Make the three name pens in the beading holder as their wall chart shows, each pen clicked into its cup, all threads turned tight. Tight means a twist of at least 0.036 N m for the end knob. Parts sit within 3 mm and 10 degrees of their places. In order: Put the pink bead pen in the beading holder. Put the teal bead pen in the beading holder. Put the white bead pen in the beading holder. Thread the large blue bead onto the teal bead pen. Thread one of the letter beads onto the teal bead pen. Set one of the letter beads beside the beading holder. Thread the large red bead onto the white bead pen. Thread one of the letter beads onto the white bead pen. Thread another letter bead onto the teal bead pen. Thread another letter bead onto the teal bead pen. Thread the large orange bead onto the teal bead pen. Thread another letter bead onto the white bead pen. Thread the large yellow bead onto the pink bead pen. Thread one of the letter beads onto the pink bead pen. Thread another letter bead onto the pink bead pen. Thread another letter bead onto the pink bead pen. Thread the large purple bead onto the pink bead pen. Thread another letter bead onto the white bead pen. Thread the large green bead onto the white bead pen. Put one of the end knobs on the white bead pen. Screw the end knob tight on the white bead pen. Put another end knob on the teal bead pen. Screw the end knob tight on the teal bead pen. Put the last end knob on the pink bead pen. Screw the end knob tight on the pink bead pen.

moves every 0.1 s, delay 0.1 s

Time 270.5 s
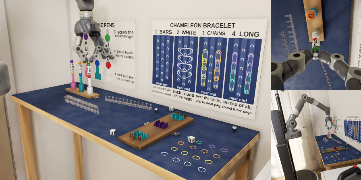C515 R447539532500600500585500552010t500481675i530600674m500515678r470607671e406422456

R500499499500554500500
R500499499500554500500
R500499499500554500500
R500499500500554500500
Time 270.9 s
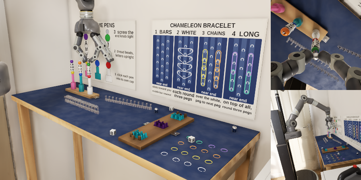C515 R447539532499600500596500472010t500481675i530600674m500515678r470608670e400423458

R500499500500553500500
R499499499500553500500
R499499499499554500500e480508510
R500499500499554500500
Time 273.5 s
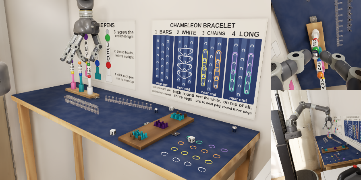C515 R446537532500600501420500440015t500479676i530600674m500517678r470608670e374436471

R501489499500452500500i500512492r500509494
R500494499500448500500i500514491r500512491
R500498500500447500500i500515490m500501500r500510492
R501499500500447500500i500514490r500505496
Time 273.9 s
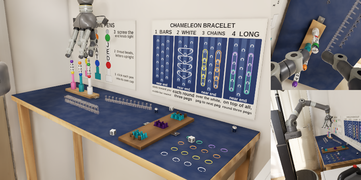C515 R446532532500600500476500403021t500476676i530609669m500521678r470614666e382429465

R501500500500448500500i500510492r500506494
R500500499500448500500r500506495
R499499499500448500500i500503497
R497499497500448501500i500502498
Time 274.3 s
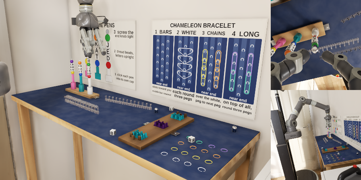C515 R447532532500600500555500416022t500476676i530623659m500521678r470622659e390424461

R495500494500447501500
R493500493500447500500i500504497
R493499493500448500500
R495499496500448500500i500502498
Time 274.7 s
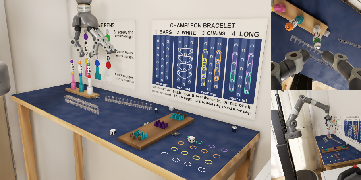C515 R445532530500600499599500483022t500476676i530623659m500521678r470625657e396420456

R499500499500448501500
R500500500500448501500
R500500500500448500500
R500499500500448500500
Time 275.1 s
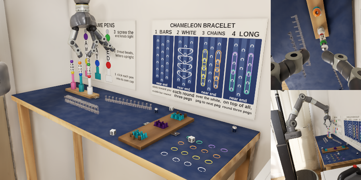C515 R443532529500600500580500560022t500476676i530625657m500521678r470625657e401418452

R500499501500448500500
R502500502500448500500
R503500503500448500500e509501499
R504500504500449500500
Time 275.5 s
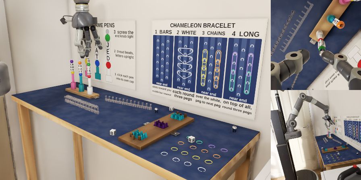C515 R444532529501600500511500599022t500476676i530625657m500521678r470625657e406417449

R504500505500450500500
R505500505500450500500
R506500505500450500500
R504500503500449500500
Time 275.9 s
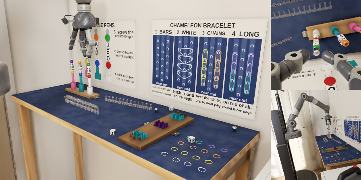C515 R445532531501600500437500578022t500476676i530625657m500521678r470625657e411418449

R501500501500449500500
R500504500500456500500
R500510499500466500500
R500514500500480500500
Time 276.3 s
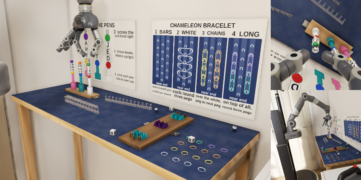C515 R446533532500600501401500514022t500476676i530625657m500521678r470625657e417420448

R500513500
R499508500
R500503500
hold
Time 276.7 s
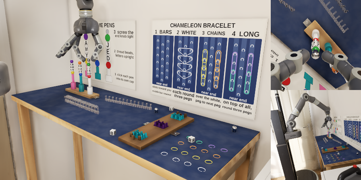C515 R446538532500600500400500496022t500476676i530625657m500521678r470625657e419421449

hold
R500501500t500503500m500497500
R499502500t500505500m500495500
R499502500m500495500
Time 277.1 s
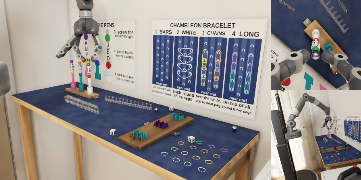C515 R446538532500600501400500497019t500477676i530625657m500520678r470625657e419421449

R500501500t500505500m500495500
Rt500499500m500495500
R500500500499502500500t500501500m500498500
R500500500499513500500t500504498i500498502m500493497r500499501
